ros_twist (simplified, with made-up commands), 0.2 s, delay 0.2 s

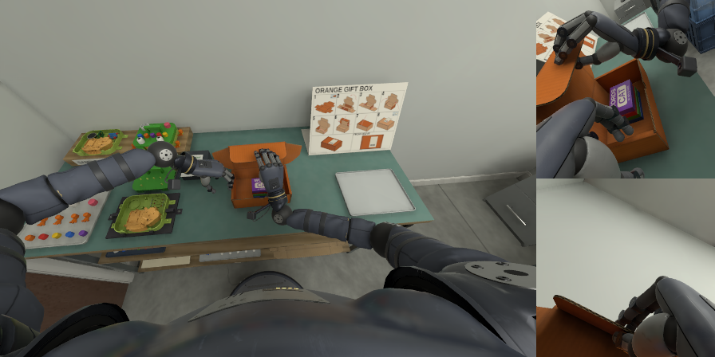R 534 -16 206, 97 25 5, -5 0 100, 0, tips 15 38 124, 21 52 126, 4 52 124, -13 52 123, -28 50 110. L 471 127 113, -10 -8 -99, -23 97 -6, 42, tips 15 -18 124, 24 -75 126, 7 -75 125, -10 -40 67, -22 -39 59. Base. Head -6 56. Camera 120 -7 670, 56 -6 -83, -10 -99 0

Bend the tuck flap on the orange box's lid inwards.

right_twist: {linear: {x: 0.000, y: 0.000, z: 0.000}, angular: {x: 0.00, y: 0.00, z: 0.00}}
right_gripper: {position: 0.000}
right_thumb: {thumb_x: 0.000, thumb_y: 0.000, thumb_z: 0.000}
right_index: {index_x: 0.000, index_y: 0.000, index_z: 0.000}
right_middle: {middle_x: 0.002, middle_y: -0.006, middle_z: -0.002}
right_ring: {ring_x: 0.000, ring_y: 0.000, ring_z: 0.000}
right_little: {little_x: 0.000, little_y: 0.000, little_z: 0.000}
left_twist: {linear: {x: 0.011, y: 0.045, z: 0.055}, angular: {x: -0.26, y: 0.24, z: 0.59}}
left_gripper: {position: 0.042}
left_thumb: {thumb_x: 0.000, thumb_y: 0.000, thumb_z: 0.000}
left_index: {index_x: 0.000, index_y: 0.000, index_z: 0.000}
left_middle: {middle_x: 0.000, middle_y: 0.000, middle_z: 0.000}
left_ring: {ring_x: 0.000, ring_y: 0.000, ring_z: 0.000}
left_little: {little_x: 0.000, little_y: 0.000, little_z: 0.000}
cmd_vel: {linear: {x: 0.000, y: 0.000}, angular: {z: 0.00}}
head: {pan: 0.00, tilt: 0.00}
